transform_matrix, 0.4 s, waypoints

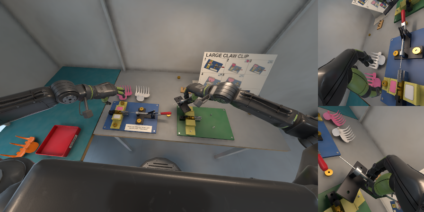R 474 -126 135, 13 9 -99, 81 56 16, 2, tips 16 37 124, 23 55 125, 6 53 126, -10 42 56, -22 42 51. L 420 266 158, 29 4 -95, -61 78 -16, 66, tips 15 -6 124, 24 -87 125, 6 -87 125, -10 -40 66, -22 -39 59. Base. Head 5 56. Camera 94 7 611, 55 5 -83, 9 -100 0
right matrix: -0.568 0.813 0.128 0.474 0.823 0.561 0.092 -0.126 0.003 0.158 -0.987 0.135; gripper: 0.002; thumb: 0.016 0.037 0.124; index: 0.023 0.055 0.125; middle: 0.006 0.053 0.126; ring: -0.010 0.042 0.056; little: -0.022 0.042 0.051
left matrix: -0.735 -0.610 0.295 0.420 -0.629 0.776 0.038 0.266 -0.252 -0.157 -0.955 0.158; gripper: 0.066; thumb: 0.015 -0.006 0.124; index: 0.024 -0.087 0.125; middle: 0.006 -0.087 0.125; ring: -0.010 -0.040 0.066; little: -0.022 -0.039 0.059
base: 0.000 0.000 0.000
head: 0.086 0.978

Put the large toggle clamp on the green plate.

right matrix: -0.384 0.913 0.139 0.428 0.923 0.380 0.056 -0.193 -0.002 0.149 -0.989 0.138; gripper: 0.000; thumb: 0.016 0.052 0.118; index: 0.022 0.048 0.122; middle: 0.005 0.044 0.120; ring: -0.010 0.043 0.056; little: -0.021 0.041 0.051
left matrix: -0.736 -0.609 0.297 0.420 -0.627 0.778 0.042 0.266 -0.256 -0.156 -0.954 0.159; middle: 0.006 -0.088 0.125; ring: -0.010 -0.040 0.067
base: 0.001 0.000 0.000
